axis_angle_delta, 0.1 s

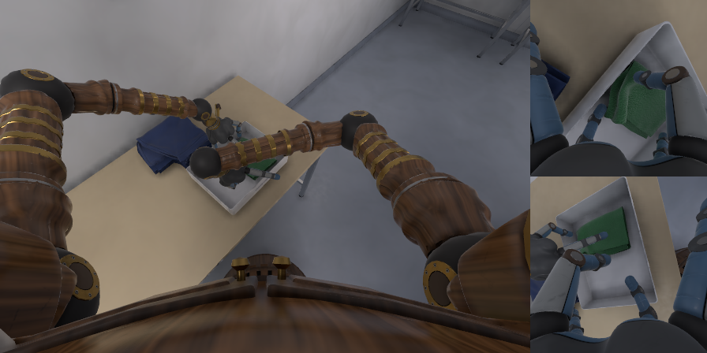R 513 79 997, 45 -21 -87, -83 26 -49, 45, tips 0 -33 179, 146 0 158, 0 32 179, -146 0 157. L 739 140 859, 18 -27 -95, 69 -65 32, 79, tips 0 50 179, 146 0 158, 0 -49 179, -146 0 157. Base. Camera 103 0 1704, 46 -2 -89, -3 -100 0

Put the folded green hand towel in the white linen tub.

right position: 0.0 0.0 0.0; rotation: -0.68 0.72 -0.17 0.1; gripper: 4.5; thumb: 0.0 0.0 0.0; index: -0.1 0.0 0.0; middle: 0.0 0.0 0.0; ring: 0.0 0.0 0.0
left position: -0.2 0.3 1.4; gripper: 8.5; thumb: 0.0 0.3 0.0; index: 0.0 0.0 0.0; middle: 0.0 -0.3 0.0; ring: 0.0 0.0 0.0
base: 0.0 0.0 0.0
